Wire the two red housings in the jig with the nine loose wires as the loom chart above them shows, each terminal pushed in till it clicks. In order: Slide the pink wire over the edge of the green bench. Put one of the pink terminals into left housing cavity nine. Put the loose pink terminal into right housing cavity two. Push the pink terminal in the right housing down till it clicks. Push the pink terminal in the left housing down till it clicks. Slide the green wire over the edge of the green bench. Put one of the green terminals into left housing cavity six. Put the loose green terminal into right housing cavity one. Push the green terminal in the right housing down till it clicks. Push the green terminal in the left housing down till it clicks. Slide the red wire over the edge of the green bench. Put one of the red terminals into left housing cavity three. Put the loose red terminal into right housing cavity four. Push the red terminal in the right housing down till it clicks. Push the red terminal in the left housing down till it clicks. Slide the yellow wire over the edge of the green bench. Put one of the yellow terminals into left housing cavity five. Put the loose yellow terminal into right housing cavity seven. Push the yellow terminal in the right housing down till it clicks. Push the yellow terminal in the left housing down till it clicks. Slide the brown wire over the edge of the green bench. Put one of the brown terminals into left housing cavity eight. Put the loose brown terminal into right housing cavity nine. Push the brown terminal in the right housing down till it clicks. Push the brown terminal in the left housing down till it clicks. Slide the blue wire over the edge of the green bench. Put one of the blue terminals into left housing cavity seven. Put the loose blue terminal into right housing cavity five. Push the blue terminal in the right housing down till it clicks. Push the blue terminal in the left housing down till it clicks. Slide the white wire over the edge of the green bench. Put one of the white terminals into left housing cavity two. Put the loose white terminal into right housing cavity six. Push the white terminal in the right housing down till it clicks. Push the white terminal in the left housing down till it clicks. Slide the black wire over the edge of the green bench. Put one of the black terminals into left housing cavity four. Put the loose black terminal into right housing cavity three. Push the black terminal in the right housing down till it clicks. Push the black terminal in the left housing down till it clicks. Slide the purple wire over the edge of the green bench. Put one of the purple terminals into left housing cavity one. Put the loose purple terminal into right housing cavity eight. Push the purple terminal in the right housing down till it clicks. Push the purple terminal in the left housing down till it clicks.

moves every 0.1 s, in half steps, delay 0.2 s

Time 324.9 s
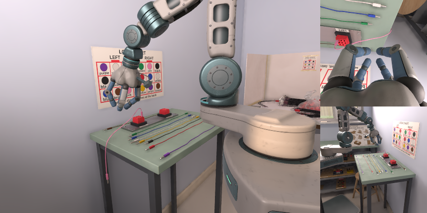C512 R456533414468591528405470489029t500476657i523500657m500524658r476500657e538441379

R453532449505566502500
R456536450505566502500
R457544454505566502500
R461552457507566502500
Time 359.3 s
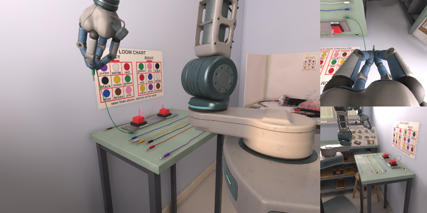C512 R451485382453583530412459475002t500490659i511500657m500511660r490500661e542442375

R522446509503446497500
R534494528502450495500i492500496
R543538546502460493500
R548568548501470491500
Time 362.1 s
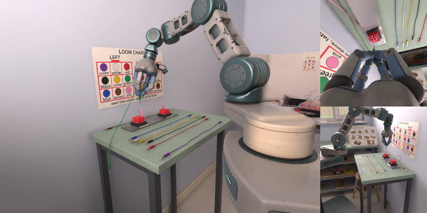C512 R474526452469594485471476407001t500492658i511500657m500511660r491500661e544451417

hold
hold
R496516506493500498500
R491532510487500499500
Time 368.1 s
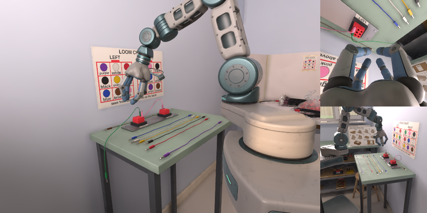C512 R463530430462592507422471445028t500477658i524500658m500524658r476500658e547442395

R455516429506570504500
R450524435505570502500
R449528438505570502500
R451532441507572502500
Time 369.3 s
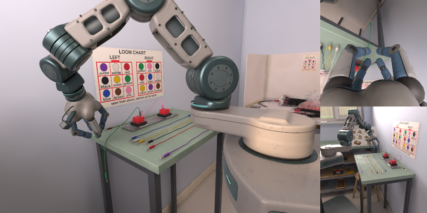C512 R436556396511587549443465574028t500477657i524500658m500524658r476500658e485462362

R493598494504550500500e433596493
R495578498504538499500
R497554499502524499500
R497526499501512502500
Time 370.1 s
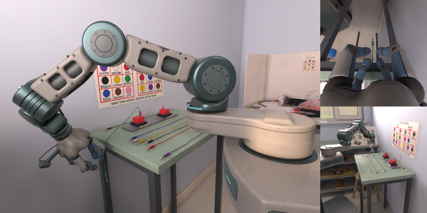C512 R434580394531585543479462590028t500477657i524500658m500524658r476500658e468485359

hold
R501512502
R501528504501500497500
R505544507503500497500
R507552508
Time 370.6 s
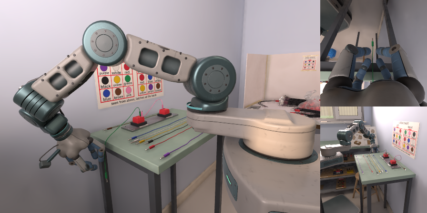C512 R435583395532585543478462590028t500477657i524500658m500524658r476500658e467487359

R510550511504500499500
R513542517
R514528516
R517516517t500505500i494500500m500495500r506500500
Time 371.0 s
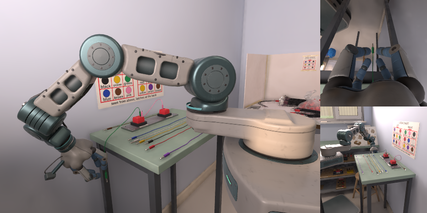C512 R436592396533583545478461589028t500477658i524500658m500524658r476500658e465494359

R514508514
R509504512t500505500i494500500m500495500
Rt500505500i494500500m500494500r506500500
Rt500505500i494500500m500495500r506500500
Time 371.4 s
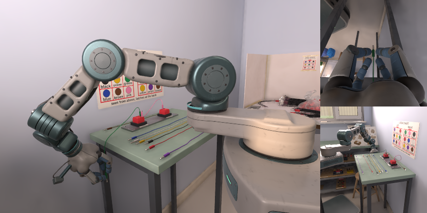C512 R439596400533583545478461589020t500481658i519500658m500520658r481500658e466493362

Rt500505500i494500500m500494500r506500500
Rt500505500i494500500m500494500r506500500
Rt500505500i494500500m500494500r506500500
Rt500506499i493500499m500494499r506500499
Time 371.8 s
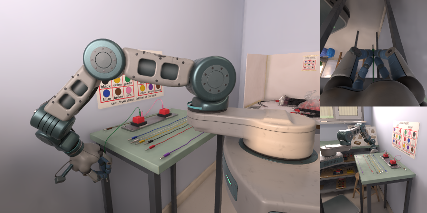C512 R440596400533583545478461589009t500487658i513500658m500514658r487500658e466493362

Rt500507499i492500499m500493499r508500499
Rt500507499i491500498m500492498r509500498
Rt500508499i493500498m500491498r509500498
Rt500501499i496500497m500490497r510500497
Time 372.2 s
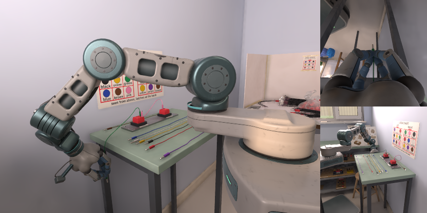C512 R440595400533583545478461589002t500491658i510500660m500512660r489500660e466493362

Rt500507496i488500494m500488494r513500493
R495488493t500509495i484500493m500484492r517500492
R489474487t500511495i483500492m500483491r518500491
R487448483500494500500t500509496i486500493m500485492r516500492
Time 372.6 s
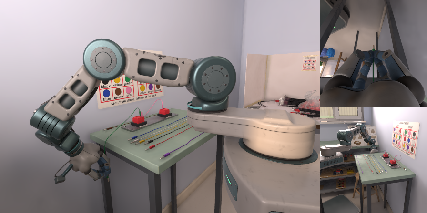C512 R440595400533583545478461589001t500492659i509500660m500512661r489500661e466493362

R491424482500490500500
R499402485498484501500
R505390492498478501500
R511384496498476501500
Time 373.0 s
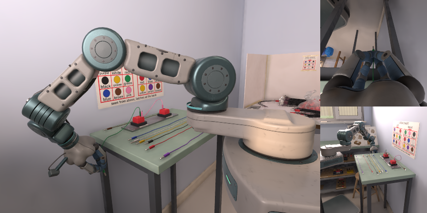C512 R437582396530583546473461588001t500492659i508500660m500512661r489500661e470481359

R513384495497476499500e561424503
R524386502497472499500
R541392513497464499500
R565402525497456499500
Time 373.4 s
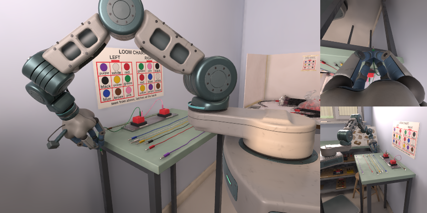C512 R439557395520585549457462582001t500492659i508500660m500512661r489500661e484463360

R582414536497450499500
R593428544497448497500
R596440546497446497500
R596444546497444497500
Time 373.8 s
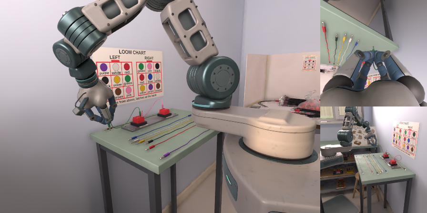C512 R454537401502586551432464563001t500492659i508500660m500512661r489500661e514445370

R596444548497444497500
R595446548497446497500
R593446549497446497500
R592448553497446497500
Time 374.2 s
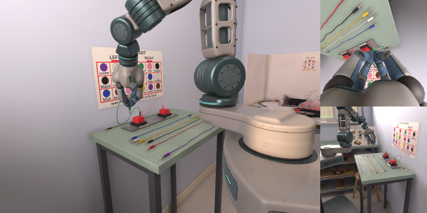C512 R474525411482587546411465530001t500492659i508500660m500512661r489500661e553441384

R590450558494446496500
R583454568494444496500
R576460579496444495500
R566470591496446495500
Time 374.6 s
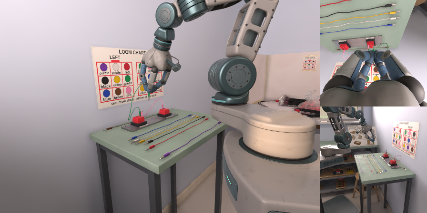C512 R493514423467589533406468493001t500492659i508500660m500512661r489500661e584445382

R553480604496448495500
R536496615496452495500
R521510620498458494500
R506520619498462494500
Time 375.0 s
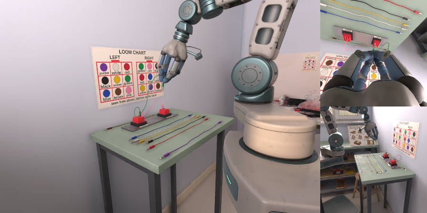C512 R506508442461591517414471457001t500492659i508500660m500512661r489500661e579441383

R496526617498466494500
R489528615500468494500
R485530610500472494500
R475536584500480496500
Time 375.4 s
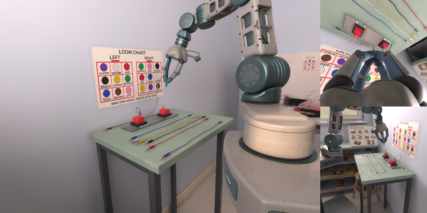C512 R508513467463593504428474436001t500492659i509500660m500512661r489500661e567446411

R465538556501488497500
R463528527502494499500e473532538
R469520509
R484510502
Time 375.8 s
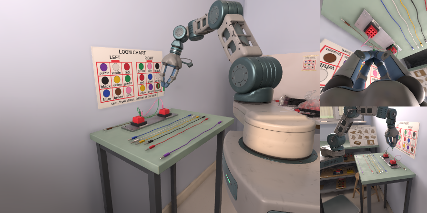C512 R503521483466594498437476426001t500492659i508500660m500512661r489500661e558456428

hold
hold
R500500500
hold
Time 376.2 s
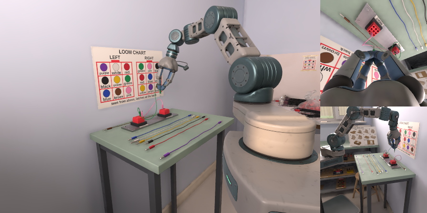C512 R500523484466594498437476426001t500492659i509500660m500512661r489500661e558457428

hold
hold
hold
hold
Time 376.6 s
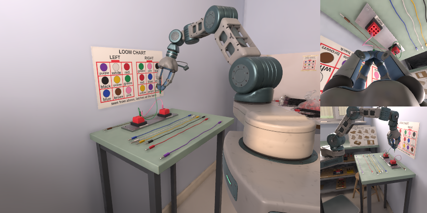C512 R500523484466594499437476426001t500492659i509500660m500512661r489500661e558456428

hold
hold
hold
hold
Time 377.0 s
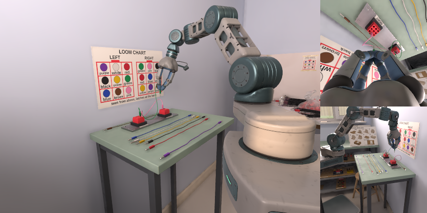C512 R500523484466594499437476426001t500492659i509500660m500512661r489500661e558456428

hold
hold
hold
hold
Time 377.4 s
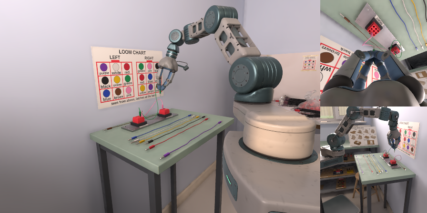C512 R500523484466594499437476426001t500492659i509500660m500512661r489500661e558456428

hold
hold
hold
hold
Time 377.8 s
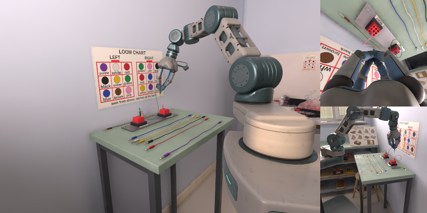C512 R500523484466594499437476426001t500492659i509500660m500512661r489500661e558456428

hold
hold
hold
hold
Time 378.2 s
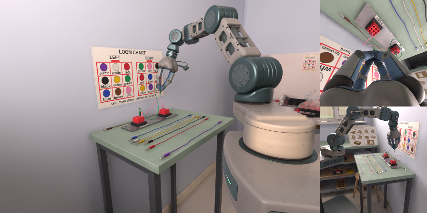C512 R500523484466594499437476426001t500492659i509500661m500512661r489500661e558456428

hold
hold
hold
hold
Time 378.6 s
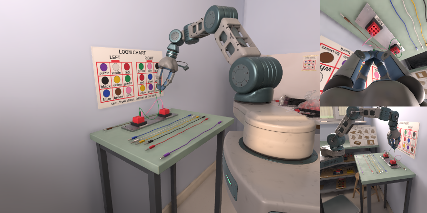C512 R500523484466594499437476426001t500492659i509500660m500512661r489500661e558456428

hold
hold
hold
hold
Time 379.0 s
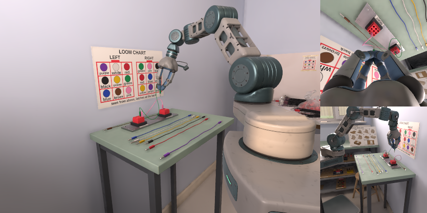C512 R500523484466594499437476426001t500492659i509500660m500512661r489500661e558456428

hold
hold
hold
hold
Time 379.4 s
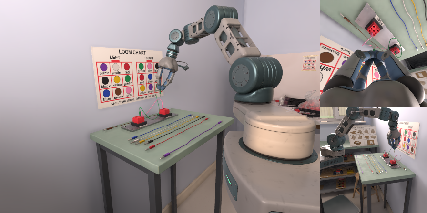C512 R500523484466594499437476426001t500492659i509500660m500512661r489500661e558456428

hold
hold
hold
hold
